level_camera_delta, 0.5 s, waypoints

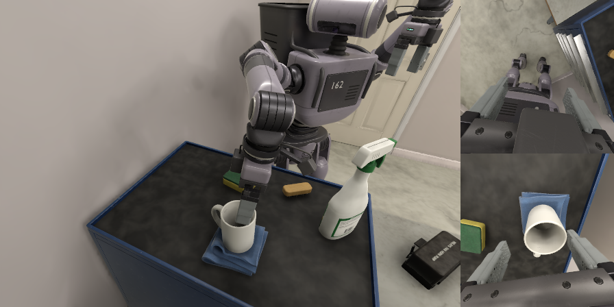R 45 362 344, -12 99 2, -15 0 -99, 94. L 526 172 706, 0 100 0, -91 0 -42, 94. Camera 1467, 2 58 82, 100 -3 0

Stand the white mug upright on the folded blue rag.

R513478541500500500500 L500500500
